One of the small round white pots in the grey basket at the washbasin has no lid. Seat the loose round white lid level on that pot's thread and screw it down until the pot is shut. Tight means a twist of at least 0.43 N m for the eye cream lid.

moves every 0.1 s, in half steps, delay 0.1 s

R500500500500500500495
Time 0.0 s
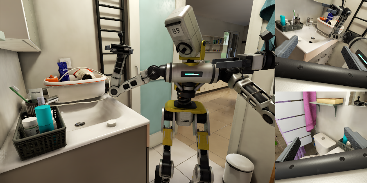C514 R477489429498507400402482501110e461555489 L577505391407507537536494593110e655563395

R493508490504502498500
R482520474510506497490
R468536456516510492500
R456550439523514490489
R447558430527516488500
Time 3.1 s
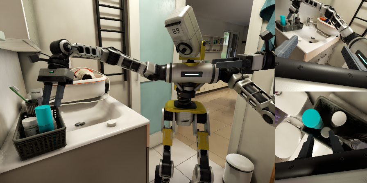C514 R424539365493591459402500519038e464497450 L577505391407507536536494593110e655563394

R488542493
R494542498
R497534500
R497524500
R497512500
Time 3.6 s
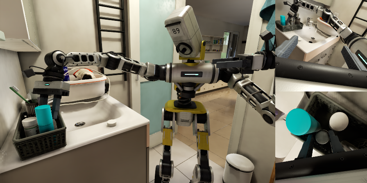C514 R421550363493592460401500517038e465502445 L577505391407507536536494593110e655563394

R500506500
hold
R500500500500500500494
hold
R500498500500500500494
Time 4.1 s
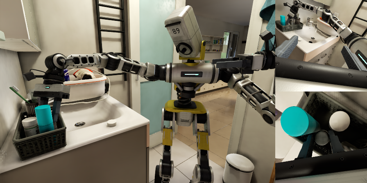C514 R421551363493591460401500517034e464503446 L577505391407507537536494593110e655563394

hold
hold
R500500500500500500494
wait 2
R500496500
R502484501
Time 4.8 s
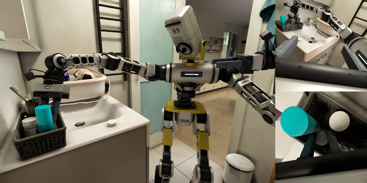C514 R421551363493592460401500517031e464503446 L577505391407507537536494593110e655563394

R502468501500500500504
R502448501
R503434502
R508428503
R512434507500502500500
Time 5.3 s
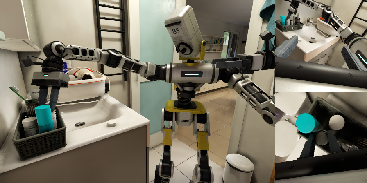C514 R422539364493591460401500517031e466499444 L577505391407507537536494593110e655563394

R528458516500506500500
R544486525500510500500e476474572
R551500528500512500500e475486576
R563504532500514500500
R577506540500516500500
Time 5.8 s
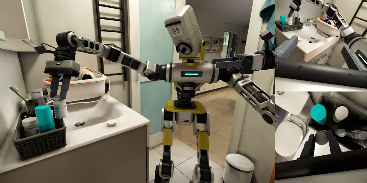C514 R432532369489591461403500525031e464492456 L577505391407507537536494593110e655563395

R586510545500520500500
R588516546501522498500
R586518545501524498500
R585518546501524498500
R585518546501524498500
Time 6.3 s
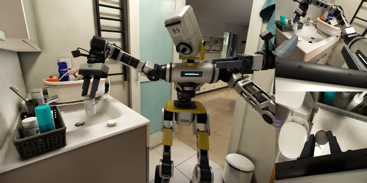C514 R455535381481591463410500544031e461490473 L577505391407507537536494593110e655563395

R585518546501524498500e501496518
R585518546501524498500
R584518545501524498500
R582520544501524498500
R579522542501524498500
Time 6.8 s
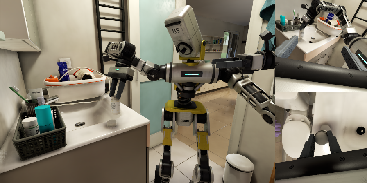C514 R478540394474591468423500563031e463487478 L577504391407507537536494593110e655563395

R565528536501520498500
R551534528501514498500
R536532519501508498500
R523526512500504500500
R512516507
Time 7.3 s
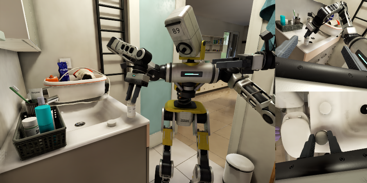C514 R493548402470591473432500573031e467480474 L577505391407507537536494593110e655563395

hold
hold
R500498500500502500500
hold
R500502497 L494504501500500500497
R500510497 L479514504498498499500
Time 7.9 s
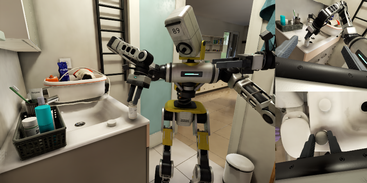C514 R494549403470591473433500574031e468480473 L577505391407507537536494593110e655563395

R498516499 L461528508498494496491
R500514500 L440544513498490493500
R500510500500500500521 L425554514498488493493
L419558514495488494500
R498498499501498498500 L418558516495488494494
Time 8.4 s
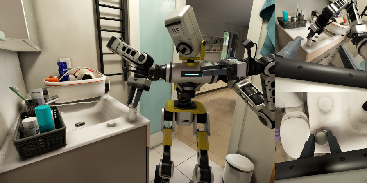C514 R494552402469591473433500574039e468480471 L564514393405511530530495595094e652566396

R497486498506490492500 L418558516496488492500
R491474496513478490500e481526518 L420558517496488492493e460520510
R480472490520458487500 L418558516496486492500e456522512
R474478485524440488506 L419558514496486492493e453520512
R466490482525422494500 L419560514496486492500
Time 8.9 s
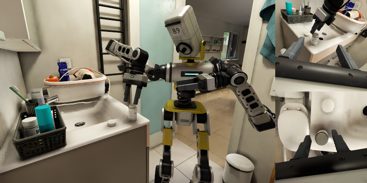C514 R491548401481595477421499561052e464485474 L541530398404519519518497598081e642572399

R462502481524410498506 L420560513496486492496
R459508482523408500500 L420560513495490494500
R460510483521408498504 L422562511496492495500
R465512484521406498500e499512464 L424562508
R468518486518406499500 L430560507
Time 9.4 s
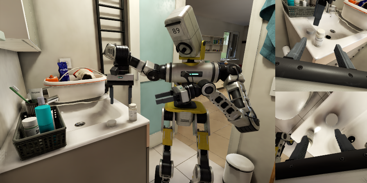C514 R481548396498600492401497485066e462490470 L519546402404526508508500600070e628576403

R471528486510406500500 L445548504
R472536487502406501500 L463532502
R477542488499406502500 L484516501
R482544491499410502500
R488536493500428500500e492524494 L501500498
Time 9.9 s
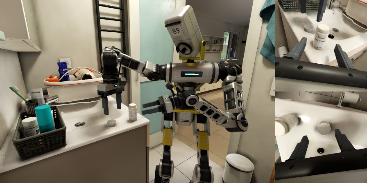C514 R473556393500600500450500413066e461494463 L506557403404526507507500600070e621579408

R492524497500452500500
R497512498500476500500
hold
hold
hold
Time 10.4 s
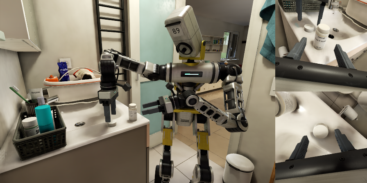C514 R471562391500600500487500401066e460498462 L506557403404526507507500600070e621579408

R500506500500500500497 L486504502500500500497
R502514501500500500492 L470508503500500500492
R502526501 L452514504
R502532501 L442516504
R502528501 L448512503
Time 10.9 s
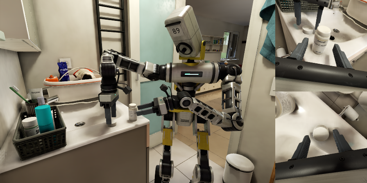C514 R472566392500600500487500401058e460499462 L498559403404526507507500600062e616578409

R502520501 L463510502
hold
R500502500500500500497 L497500500500500500497
R500500500500500500497 L500500500500500500497
R500500500500500500492 L500500500500500500492
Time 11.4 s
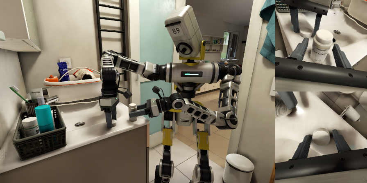C514 R472570392500600500487500401055e459500461 L492561404404526507507500600059e610576410

hold
R500500500500500500492 L500500500500500500492
hold
R500500500500500500492 L500500500500500500492
hold
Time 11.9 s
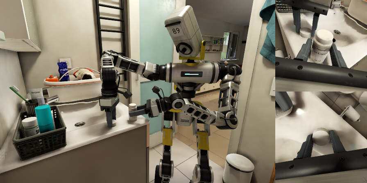C514 R472570392500600500487500401041e459500461 L492561404404526507507500600039e610576410

R500500500500500500492 L500500500500500500492
hold
hold
hold
R502482501500486500490 L500500500500500500490
R505462504500466500500 L500500500500500500490
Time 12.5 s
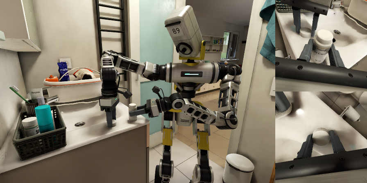C514 R472570392500600500487500401041e459500461 L492561404404526507507500600037e610576410

R509438504500444500500 L500500500500500500490
R511420506500426500500
R518420509500416500500e502488511
R528434513500412500500
R537458520500412500500
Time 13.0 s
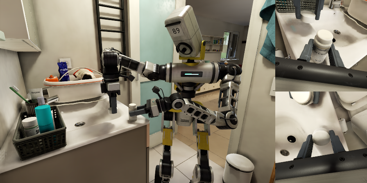C514 R475553393500600500542500409041e460496464 L492561404404526507507500600037e610576410

R545476524500416500500
R540490520500434500500
R529496514501454498500
R514500508501476498500
hold
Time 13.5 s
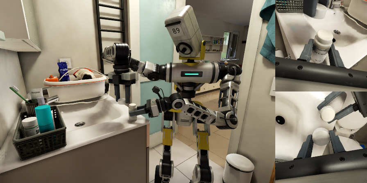C514 R485546398500600500590500456041e460495466 L492561404404526507507500600037e610576410

R500500500
hold
R502500501500500500500
R508500503500492500500
R514500508500484500500
R522502511500474500500
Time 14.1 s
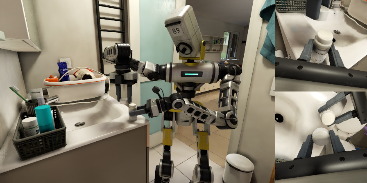C514 R486546399500600500593500462041e460495466 L492561404404526507507500600037e610576410

R528502516500468500500e497508500
R532504517500464500500
R530506517500466500500
R522510511500476500500
R511514506500486500500
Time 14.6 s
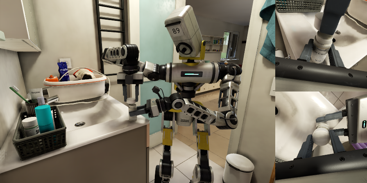C514 R494547403500600500600500492041e459496467 L492561404404526507507500600037e610576410

R503520502
R502520501
R500516500
R500510500500506500500
R500506500500530500500
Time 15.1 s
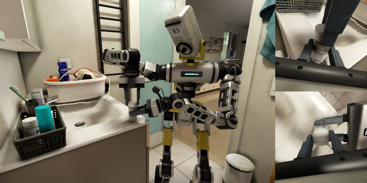C514 R495552404500600500600500495041e459497467 L492561404404526507508500600037e610576410

R500504500500560500500
R500504500501586498500
R501504498501602498500e502494501
R501504498500608500500
R500504500500610500500
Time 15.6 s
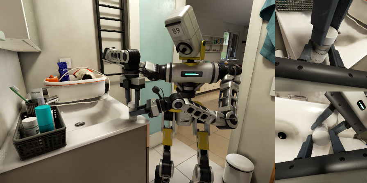C514 R495552404500600500573500432041e460495467 L492561404404526507508500600037e610576410

R500504500500610500500e502494501
R500504500500610500500
R500504500500610500500
R500504500500610500500
R500506500500610500500e506490499
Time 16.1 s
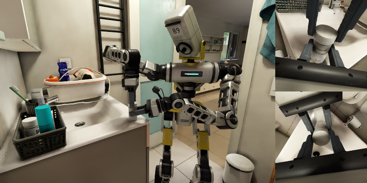C514 R495552404500600500479500402041e461492467 L492561404404526507508500600037e610576410

R500506500500610500500
R500506500501610498500
R499506502501610498500
R499506502500610500500e507488500
R499506502500610500500
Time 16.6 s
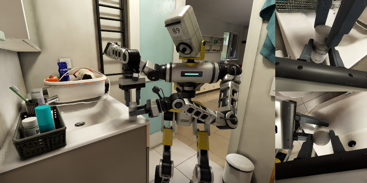C514 R495552403500600499406500467041e463488468 L492561404404526507508500600037e610576410

R499506502501610498500
R499506502501610498500
R499506502503610500500
R502506501503608500500e514480498
R502506501500608500500
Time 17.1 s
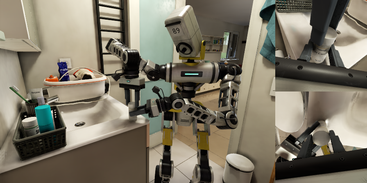C514 R494552403500600500423500564041e466483468 L492561404404526507508500600037e610576410

R500506503500608500500
R502506501501602498500
R502506501501592498500
R502508501501580498500
R499508502500568500500e504494498
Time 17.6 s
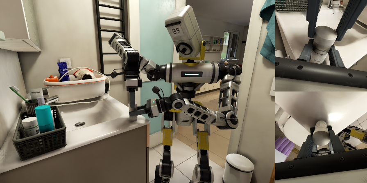C514 R495553404500600500502500600041e471476468 L492561404404526509509500600037e610576409

R497506500500556500500e491510498
R500506500500542500500
R500506500500526500500
hold
R498506499
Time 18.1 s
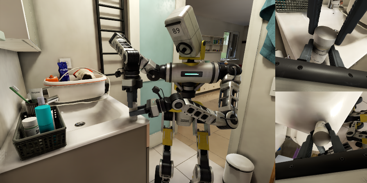C514 R495553404500600500537500593041e472475469 L492561404404526509509500600037e610576409

hold
R498506499500506500500
R498506499500516500500
R500506500501530498500
R500506500500536500500
R498504499500534500500
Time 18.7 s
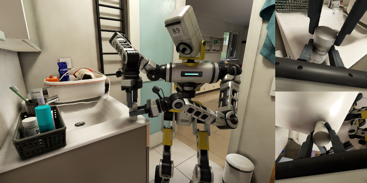C514 R495553404500600500546500589041e472474468 L492561404404526508509500600037e610576409

R498504499500524500500
R498504499500512500500
hold
hold
R500504500500548500500e510492497
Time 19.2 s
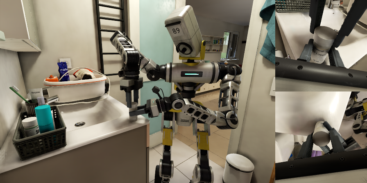C514 R495553404500600500558500582041e474473468 L492561404404526509509500600037e610576409

R500504500500584500500
R498504499500562500500
R497504498500526500500
R496504499
hold
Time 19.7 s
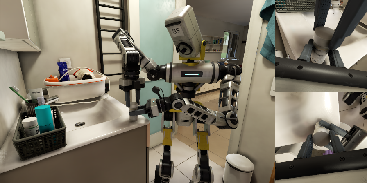C514 R495553404500600500584500554041e477470468 L492561404404526509509500600037e610576409

R497504500500504500511 L501500498500496500523
R497500500
R498494499502496501500 L503500500
R500492497499458502500 L514498498
R500496500500416500500 L528494496
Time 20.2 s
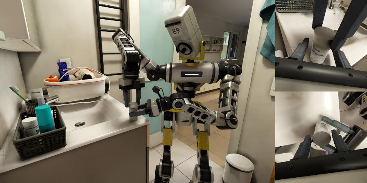C514 R495552404500600500581500558052e477470468 L492561404404526507508500600060e610576410

R499500502500396500500 L545488496
R500500500500398503500e473532500 L559486494
R500500500502428511500 L565484496
R498500499502462521500e508494483 L561484496
R500498500501478528500e510492480 L537490498
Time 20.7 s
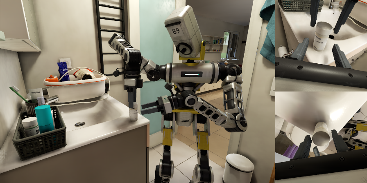C514 R494552404494600500515501599052e471476468 L507557403404526507507500600060e620579408

R499498502501482528500e508496479
R497496500502482527500e508496479 L500500500
R498496499502480527500e507498478
R500496497500480527500e507500478
R498498499501482526500e507500478
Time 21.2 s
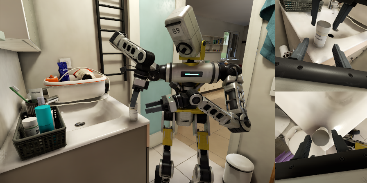C514 R494551404468595498496501600052e474475462 L510556403404526507507500600060e624579407

R500498500501488516500
hold
hold
R500500500500500500460
R500500500500500500460
